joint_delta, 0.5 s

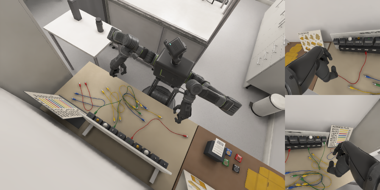R joints 155 50 -93 101 -85 104 -93, 450 -247 384, 16 23 -96, 82 -57 0, 12, tips 17 28 106, 17 66 108, 6 43 74, -10 40 66, -21 39 60. L joints 141 45 -85 109 -91 104 -79, 469 178 320, 16 -23 -96, -82 -57 0, 12, tips 17 -28 106, 17 -66 108, 7 -43 74, -10 -40 66, -22 -39 59. Torso joints 174. Base. Camera 820 72 1105, -42 -16 -89, -51 85 9

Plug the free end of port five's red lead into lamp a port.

R500495500499501501503501t499500500i500500500m500500500r500500500l500500500 L500506501502500499497501t500500500i500500500m500500500r500500500l500500500 B502559499
